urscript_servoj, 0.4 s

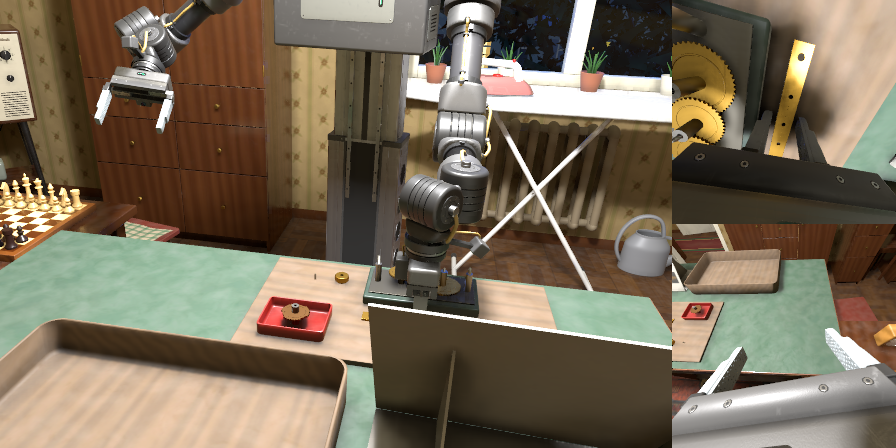R joints -7 53 3 138 -51 -45 -103, 457 -345 257, 78 19 -60, 33 -94 13, 110. L joints 29 4 9 62 -39 -92 -52, 579 290 22, 0 0 -100, 99 14 0, 34. Torso joints 856. Base. Camera 1345 394 539, -86 -29 -42, -33 94 3
servoj([-0.1198, 0.9264, 0.0444, 2.4000, -0.8959, -0.7837, -1.8029]) # right
rq_move(0) # right
servoj([0.5123, 0.0649, 0.1530, 1.0851, -0.6764, -1.6074, -0.9162]) # left
rq_move(176) # left
set_torso([0.856])
set_base([0.000, 0.000, 0.0000])

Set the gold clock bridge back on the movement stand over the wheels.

servoj([0.5139, 0.0646, 0.1512, 1.0827, -0.6752, -1.6067, -0.9155]) # left
rq_move(223) # left
set_base([0.000, 0.000, -0.0001])
